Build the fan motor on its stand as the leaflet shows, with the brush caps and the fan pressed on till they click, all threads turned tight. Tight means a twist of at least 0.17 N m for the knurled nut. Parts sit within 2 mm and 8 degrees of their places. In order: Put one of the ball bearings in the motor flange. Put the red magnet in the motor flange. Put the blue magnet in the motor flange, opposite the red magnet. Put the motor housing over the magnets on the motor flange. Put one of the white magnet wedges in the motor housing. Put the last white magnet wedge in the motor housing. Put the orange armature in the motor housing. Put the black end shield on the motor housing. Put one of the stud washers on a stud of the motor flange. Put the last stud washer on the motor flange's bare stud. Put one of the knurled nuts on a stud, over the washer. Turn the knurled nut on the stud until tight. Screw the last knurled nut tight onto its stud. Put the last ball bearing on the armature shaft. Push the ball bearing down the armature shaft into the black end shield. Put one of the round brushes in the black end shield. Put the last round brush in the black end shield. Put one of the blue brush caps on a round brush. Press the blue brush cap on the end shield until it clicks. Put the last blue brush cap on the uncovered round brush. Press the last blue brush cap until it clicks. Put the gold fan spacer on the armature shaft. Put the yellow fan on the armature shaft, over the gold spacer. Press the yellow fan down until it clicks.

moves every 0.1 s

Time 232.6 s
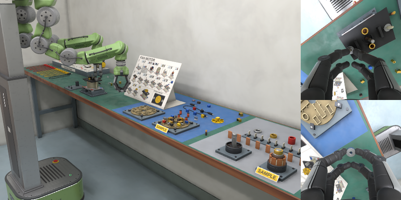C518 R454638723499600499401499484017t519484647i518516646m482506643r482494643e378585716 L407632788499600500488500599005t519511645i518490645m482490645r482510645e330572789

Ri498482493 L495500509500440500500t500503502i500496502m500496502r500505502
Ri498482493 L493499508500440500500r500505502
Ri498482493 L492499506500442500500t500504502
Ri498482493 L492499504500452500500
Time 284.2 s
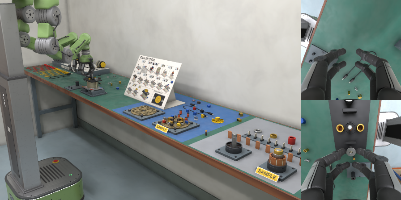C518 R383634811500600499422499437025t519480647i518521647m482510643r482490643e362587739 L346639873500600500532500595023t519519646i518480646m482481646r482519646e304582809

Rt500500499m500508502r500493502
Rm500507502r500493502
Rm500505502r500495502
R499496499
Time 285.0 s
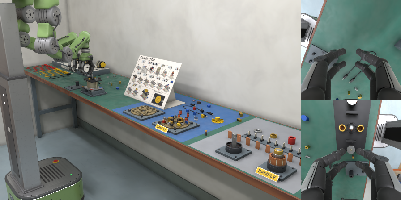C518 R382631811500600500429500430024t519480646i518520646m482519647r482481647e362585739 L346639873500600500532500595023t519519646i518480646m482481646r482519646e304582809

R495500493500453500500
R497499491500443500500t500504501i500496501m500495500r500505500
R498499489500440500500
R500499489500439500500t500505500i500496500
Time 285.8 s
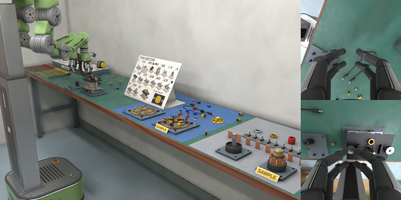C518 R382631804501600500575500434013t519486647i518514647m482514646r482486646e360578731 L346639873500600500532500595023t519519646i518480646m482481646r482519646e304582809

R506499495500456500500
R504501497500471500500
R501505498500486500500
R499507499500501500500
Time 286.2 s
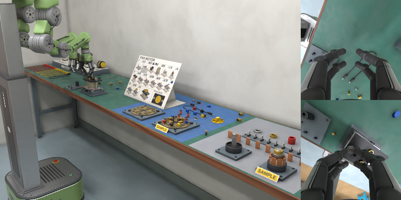C518 R384632803500600500597500474013t519485647i518514647m482514647r482486647e360577730 L346639873500600500532500595023t519519646i518480646m482481646r482519646e304582809

R497504500500517500500
R495503501500533500500
R493503503500548500500 L500499500
R492503505499557500500
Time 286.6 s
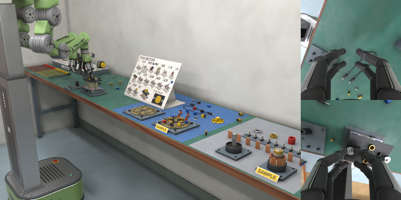C518 R383632804501600501578500437012t519485647i518514646m482514647r482486647e360579731 L346639873500600500532500595023t519519646i518480646m482481646r482519646e304582809

R493503506499561501500t499501499i500501501
R494503507500562501500
R496503508500562501500
R498503508500562501500
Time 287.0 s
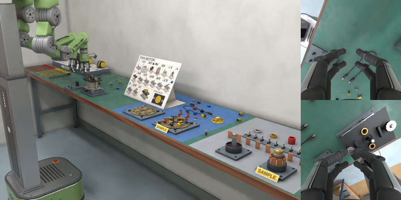C518 R381632808501600500502500400012t518486646i518514646m482514647r482486647e360583735 L346638873500600500532500595023t519519646i518480646m482481646r482519646e304582809

R501503508500562501500
R503503508500562501500t501500501
R505503507500562501500
R506503505501562500500e504507507 Le500499500
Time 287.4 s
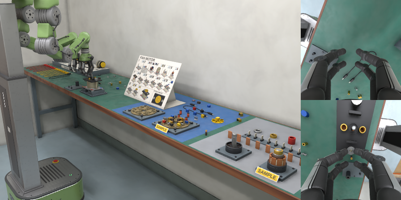C518 R383632811500600499424499435012t519486647i518514646m482514647r482486647e362586740 L346638873500600500532500595023t519519646i518480646m482481646r482519646e304582809

R508503503501562500500t500499500
R509503501501562500500i500501502
R509503499500562500500
R509503497500562500500
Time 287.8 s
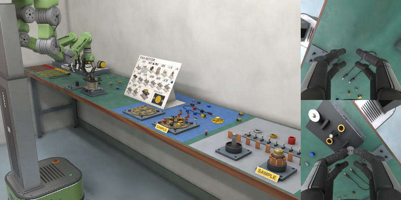C518 R386632812499600499401500517012t519485647i518513646m482514647r482486647e364589742 L346638873500600500532500595023t519519646i518480646m482481646r482519646e304582809

R509503495501562500500
R508503493501562500500
R507503491500562500500i500503502
R505503491500557499500e500506494
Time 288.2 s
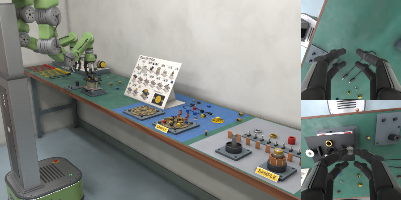C518 R389632810498600500450499587012t519485647i518513646m482514647r482486647e365593741 L346638873500600500532500595023t519519646i518480646m482481646r482519646e304582809

R503504492500545499500t499501500e499502493
R501502494500530500500t499499500i500506502m500502500r500498500e499499495 Le500503500
R500497496500515500500t500498500i500505501e499497499
R499494499500500499500i500504500e500493500 Le500502500
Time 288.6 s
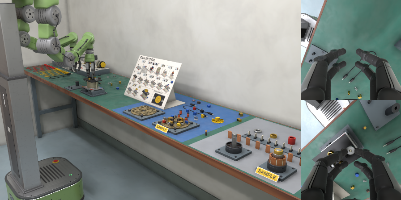C518 R390632808499600501493499600016t518485647i518517648m482515647r482485647e364593739 L346638873500600500532500595023t519519646i518480646m482481646r482519646e304582809

R499495502500484499500i500500499
R498498504500468500500i500498499
R497500505500453500500
R495499506500444500500i500498499
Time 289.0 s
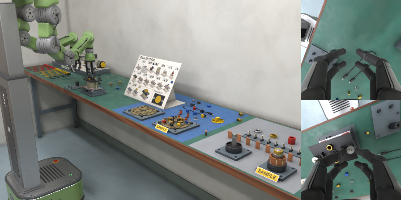C518 R390631810499600500453500588018t518483647i518517647m482516647r482484647e364590740 L346638874500600500532500595023t519519646i518480646m482481646r482519646e304582809

R493499506500440500500
R492499505500439500500
R491499502500440500500
R490499500500440500500
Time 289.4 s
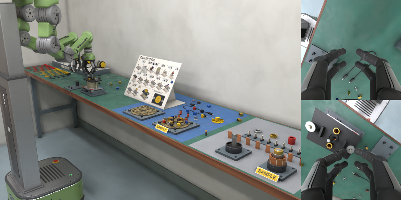C518 R386631812500600499402500521017t518483647i518516647m482516647r482484647e363586741 L346638874500600500532500595023t519519646i518480646m482481646r482519646e304582809

R490500498501439500500
R491500496501439500500
R492499494500440500500
R493499493500440500500
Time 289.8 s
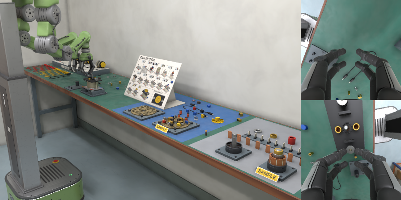C518 R383631811500600499421500438017t518483647i518516647m482516647r482484647e362583739 L346638873500600500532500595023t519519646i518480646m482481646r482519646e304582809

R494500492500439500500
R496500491500439500500t500503499i500497499m500496499r500504499
R498499490500440500500t500512495i500484493m500483493r500517493
R500499489500440500500t500503499i500495499m500495498r500505498
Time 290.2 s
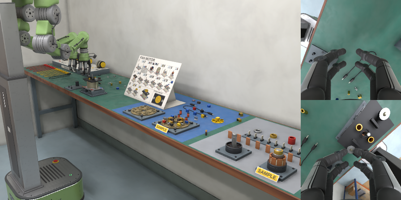C518 R381631808501600499487500401013t518485646i518514646m482514646r482486646e360580734 L346638874500600500532500595023t519519646i518480646m482481646r482519646e304582809

R502500489500439500500t500511496i500484493m500484493r500516493
R504500490500439500500t500495503i500507504m500507503r500493503e499498492
R506500491500440500500e500503495
R506499493500445500500e501503497
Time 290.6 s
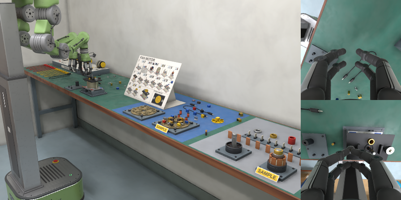C518 R382631805501600500568500427002t518490645i518508644m482508644r482492645e360579731 L346638873500600500532500595023t519519646i518480646m482481646r482519646e304583809

R505499496500456500500i500504501e501502499
R504500497500471500500
R502500498500486500500
hold
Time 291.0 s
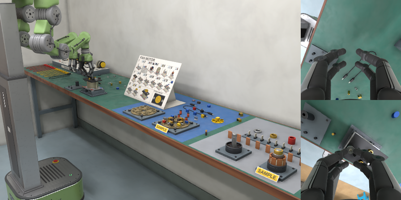C518 R384631803500600501596500473011t518486647i518514647m482514646r482487646e360579730 L346638874500600500532500595023t519519646i518480646m482481646r482519646e304583809

hold
R499504499
R499507499500502500500
R498505500500513500500
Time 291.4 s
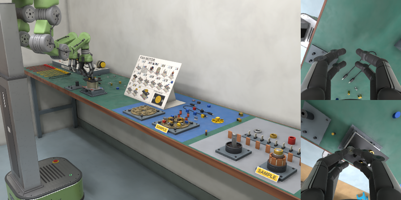C518 R384632803501600501596500474012t518486647i518514646m482514646r482487646e360579730 L346638873500600500532500595023t519519646i518480646m482481646r482519646e304583809

R496503500500526500500
R493503502500542500500i500501501
R492503504499554500500
R493503506499560501500
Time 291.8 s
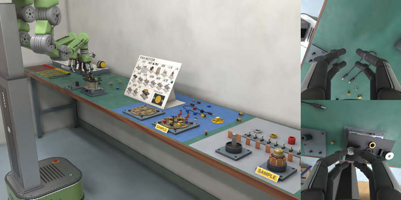C518 R382632805502600500569499427012t518486647i518514646m482514646r482486646e360582731 L346638873500600500532500595023t519519646i518480646m482481646r482519646e304583809

R494503507500561501500
R496503507500561501500
R498503508500562501500
R500503508500562501500
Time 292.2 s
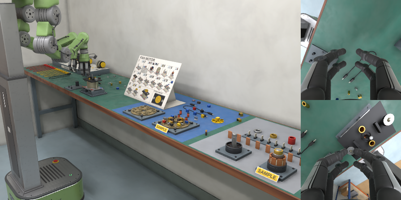C518 R381632808501600500488500401012t518486647i518514646m482514646r482486646e361586736 L346638873500600500532500595023t519519646i518480646m482481646r482519646e304583809

R502503508500562501500t500500499i500501501
R504503507500561501500i500501502
R506503505500561500500
R507503504501561500500
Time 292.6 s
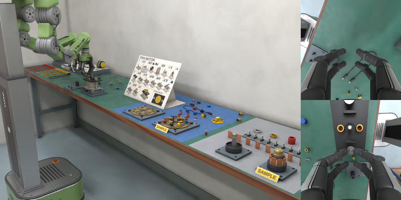C518 R383632811500600499416499446012t518486646i518513646m482514646r482486646e362589741 L346638873500600500532500595023t519519646i518480646m482481646r482519646e304583809

R509503502501562500500t500504499i500495499m500493498r500507498
R509504500501562500500t500510496i500486494m500484493r500516493
R510503498500562500500t500516493i500478489m500478489r500522489
R510503495500561500500t500511496i500483493m500487494r500513494
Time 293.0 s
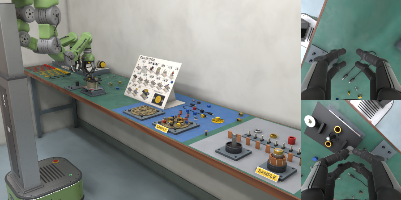C518 R386632812500600499402500520008t518488645i518512645m482506643r482494643e364592743 L346638873500600500532500595023t519519646i518480646m482481646r482519646e304583809

R509503493500561500500t500508497i500487495m500493497r500507497e502507496
R507503491501562500500t500505498i500491497m500497499r500504499e500505493
R505503490500560500500t500503499i500493498m500499500r500501500e499504492
R503503491500550500500t500502500i500496499m500501501r500500501e499504493
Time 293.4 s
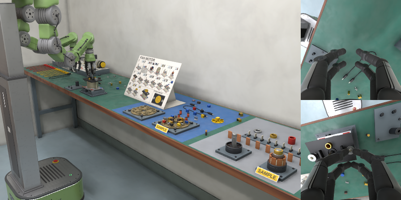C518 R390632810499600500462499592008t518488645i518512646m482507644r482494644e365594741 L346638873500600500532500595023t519519646i518480646m482481646r482519646e304583809

R501503492500536500500t500501500m500501501r500499501e498502494
R500499495500520499500t500500501i500498500m500503501r500497501e498498495 Le500500500
R500496497500506499500t500497501i500502500m500506501r500494501
R499496500500490500500t500496501i500504501m500508502r500492502
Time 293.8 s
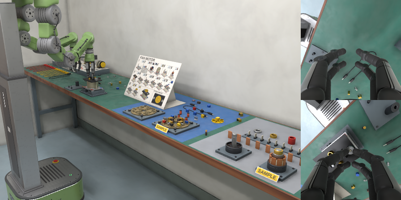C518 R390632808499600500494500600008t518488646i518512646m482509645r482492645e364593739 L346638873500600500532500595023t519519646i518480646m482481646r482519646e304583809

R499497502500475500500t500496500r500493501
R497498505500458500500t500498500
R496499506500446500500
R494500507500441500500
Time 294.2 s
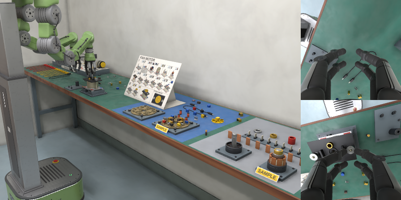C518 R389631810499600500442500582016t518484646i518516647m482516647r482484646e364590741 L346638873500600500532500595023t519519646i518480646m482481646r482519646e304583809

R493500505501440500500
R491499503501439500500
R490499501500439500500
R490499499500440500500
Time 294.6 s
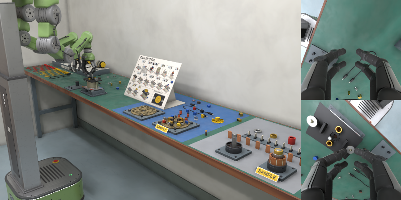C518 R386631812499600499402500519016t518484646i518516647m482516647r482484646e363587741 L346638874500600500532500595023t519519646i518480646m482481646r482519646e304583809

R491500497500440500500
R491499495500439500500
R492500494500439500500
R494500492500440500500
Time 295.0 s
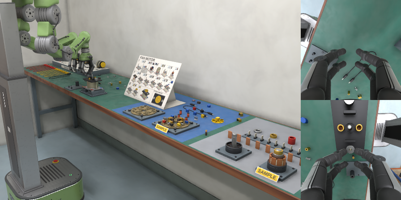C518 R382631811500600499430499428016t518484646i518516647m482516647r482484646e362584739 L346638874500600500532500595023t519519646i518480646m482481646r482519646e304583809

R495499490500440500500t500502500i500498500m500498500r500502500
R497499489500439500500t500507498i500489496m500489496r500510497
R499500489500439500500t500501500i500499500m500499500r500502500
R501500490500439501500t500499501
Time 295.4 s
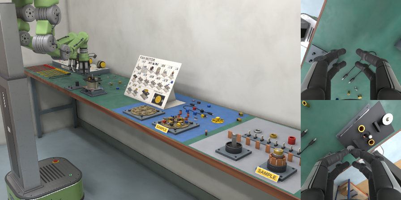C518 R381631807501600499511499401006t518488645i518510645m482510645r482489645e360581734 L346638873500600500532500595023t519519646i518480646m482481646r482519646e304583809

R503499490500440501500
R505499491500440500500
R506500493500441500500
R506500495500451500500
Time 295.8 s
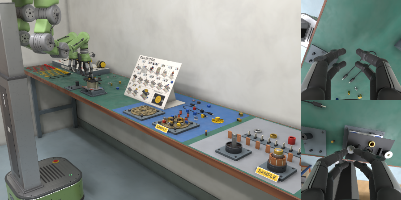C518 R383631804501600500583499444013t518486647i518514647m482514647r482486646e360577731 L346638873500600500532500595023t519519646i518480646m482481646r482519646e304583809

R505500496500465500500
R503503498501481500500
R500507499500495500500
R498506499500511500500
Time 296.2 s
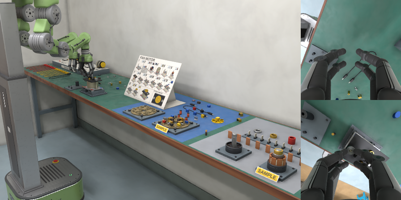C518 R384633803501600501596500474012t518486647i518514646m482514647r482486646e360576730 L346638873500600500532500595023t519519646i518480646m482481646r482519646e304583809

R495503500500526500500
R493503502500542500500
R493503504500554500500
R493503505499561501500
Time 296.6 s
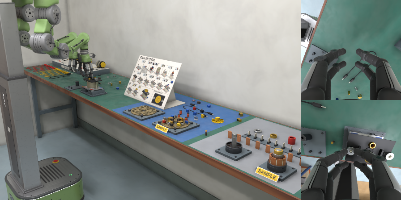C518 R382633805501600501569500428013t518485647i518514646m482514647r482486646e360579731 L346638873500600500532500595023t519519646i518480646m482481646r482519646e304583809

R494502507500562501500t501501500
R496502508500562501500t501501499
R498502508500562501500i500499501
R500503508500562501500
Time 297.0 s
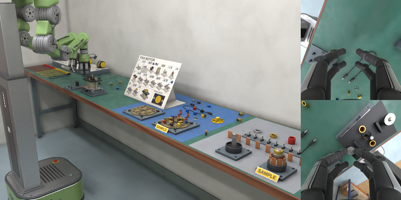C518 R381633808501600500488500401013t519486646i518515646m482514647r482486646e360583735 L346638873500600500532500595023t519519646i518480646m482481646r482519646e304583809

R502502508500562501500
R504502507500562501500t499501500
R506502506500562500500
R508502504500562500500
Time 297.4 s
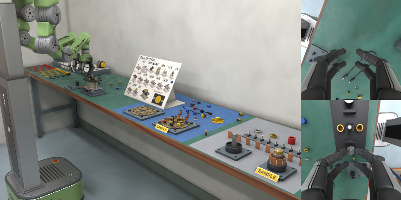C518 R383633811500600499422500437014t519485646i518515647m482514647r482486646e362586740 L346638873500600500532500595023t519519646i518480646m482481646r482519646e304583809

R509502501500562500500t500502500
R509502499501562500500i500498500
R509502498501562500500
R508502495500562501500
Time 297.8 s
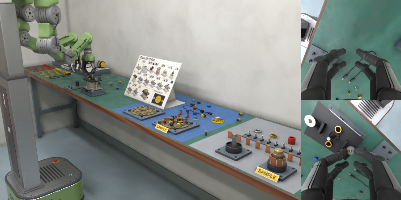C518 R387633812500600500405500530014t518485647i518515647m482514647r482486646e364590741 L346638873500600500532500595023t519519646i518480646m482481646r482519646e304583809

R507502493500562501500i500498499
R506502492500562500500i500497499
R504502491500560499500
R502502492500550500500
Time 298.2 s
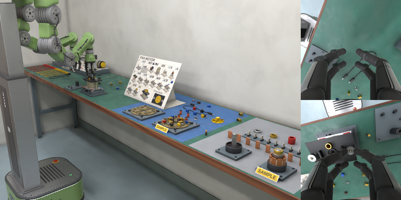C518 R390633809499600500461500592014t518485647i518515647m482514647r482486646e365593740 L346638873500600500532500595023t519519646i518480646m482481646r482519646e304583809

R501502493500536500500t500503499
R500502496500520500500
hold
R500502499500503500500i500497499
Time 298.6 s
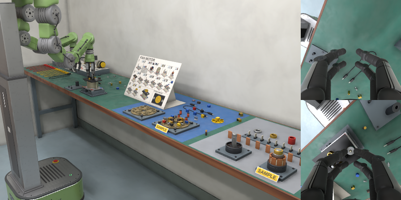C518 R390633808499600500493500600013t518485647i518515647m482514647r482486646e365595740 L346638873500600500532500595023t519519646i518480646m482481646r482519646e304583809

hold
hold
R499498499t501501499i500499499m500502500r500498500
R499495499500498499500i500500499
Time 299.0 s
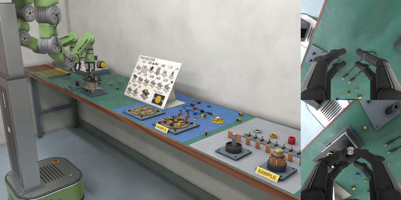C518 R390633808499600500494500600013t518485646i518514646m482515647r482486646e365595740 L346638873500600500532500595023t519519646i518480646m482481646r482519646e304583809

R499495501500488499500
R499497503500475500500t500498501i500502501
R497498505500459500500i500502501
R496499506501447500500
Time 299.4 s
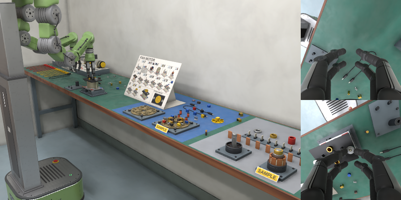C518 R390632809499600500470500595014t519485646i518515646m482516647r482484646e365593741 L346638874500600500532500595023t519519646i518480646m482481646r482519646e304583809

R494499506501441500500i500501500
R493499505500440500500
R491500503500440500500
R490500501500439500500
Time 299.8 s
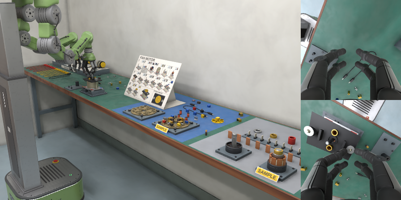C518 R387632812499600499405499530016t519484647i518516646m482516647r482484646e364589742 L346638874500600500532500595023t519519646i518480646m482481646r482519646e304583809

R490499499500439500500
R491499497500440500500
R492499495501440500500
R492500494501439500500
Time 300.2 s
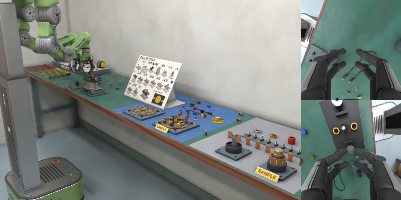C518 R383632811500600499416499446016t519484647i518516646m482516647r482484646e362586740 L346638874500600500532500595023t519519646i518480646m482481646r482519646e304583809

R493500492500439500500
R495499490500439500500t500502500i500498500m500498500r500502500
R497499490500440500500t500507498i500492497m500491497r500508497
R499500490500440500500t500501500i500498500m500498500r500501500
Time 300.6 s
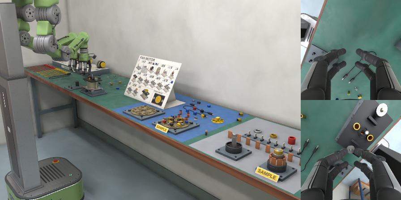C518 R381632809500600499478500402014t519486647i518515646m482515647r482485646e360583735 L346638874500600500532500595023t519519646i518480646m482481646r482519646e304583809

R502500490500439500500r500499501
R504499490500439500500
R505499491500439500500
R506499492500442500500
